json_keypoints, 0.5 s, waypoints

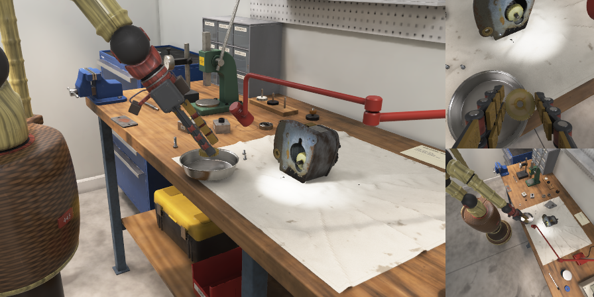R 546 91 107, 54 19 -82, 34 -94 0, 44. Camera 811 -800 464, -23 90 -37, 97 25 0
{"arm": {"points": [481.2, 67.8, 205.6, 534.9, 120.6, 106.8, 556.5, 60.7, 107.1]}}

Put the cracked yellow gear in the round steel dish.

{"arm": {"points": [460.7, 120.4, 190.2, 514.8, 170.9, 91.6, 534.2, 118.2, 91.3]}}
